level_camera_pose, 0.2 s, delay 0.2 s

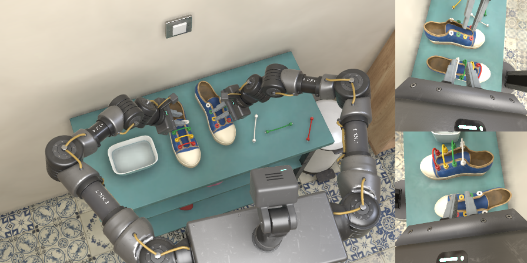R 118 1756 800, -58 81 -7, -41 -22 89, 18. L -12 1720 762, 57 78 25, 31 8 -95, 22. Base. Camera 2674, 3 92 38, 100 -3 0
R530939450442581493459478589018 L497930440557578525531508405022 B500500500

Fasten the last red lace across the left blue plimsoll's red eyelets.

R555944453457590495440476576023 L519931442535592517542501409030
